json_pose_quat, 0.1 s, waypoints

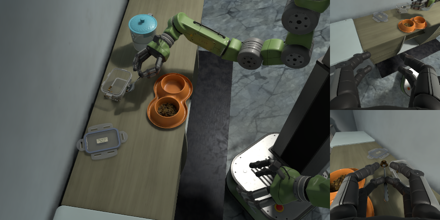R 533 -495 101, 92 25 -30, 28 -96 7, 22, tips 18 -19 146, 18 19 147, -18 6 143, -18 -7 142. L 560 101 227, 25 -68 -69, -94 -34 -1, 64, tips 18 40 147, 18 -40 147, -18 -40 146, -18 40 146. Camera 969 273 1128, -33 -46 -82, -81 59 0
{"right": {"position": [0.533, -0.495, 0.101], "rotation": [0.055, -0.794, -0.135, -0.590], "gripper": 0.022, "thumb": [0.018, -0.019, 0.146], "index": [0.018, 0.019, 0.147], "middle": [-0.018, 0.006, 0.143], "ring": [-0.018, -0.007, 0.142]}, "left": {"position": [0.560, 0.101, 0.227], "rotation": [0.224, 0.751, -0.529, 0.326], "gripper": 0.064, "thumb": [0.018, 0.040, 0.147], "index": [0.018, -0.040, 0.147], "middle": [-0.018, -0.040, 0.146], "ring": [-0.018, 0.040, 0.146]}}

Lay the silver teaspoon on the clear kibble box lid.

{"right": {"position": [0.506, -0.454, 0.101], "rotation": [0.104, -0.781, -0.200, -0.583], "thumb": [0.018, -0.019, 0.147], "middle": [-0.018, -0.012, 0.132], "ring": [-0.018, 0.012, 0.131]}, "left": {"rotation": [0.223, 0.750, -0.533, 0.322], "gripper": 0.065, "middle": [-0.018, -0.041, 0.146], "ring": [-0.018, 0.041, 0.146]}}
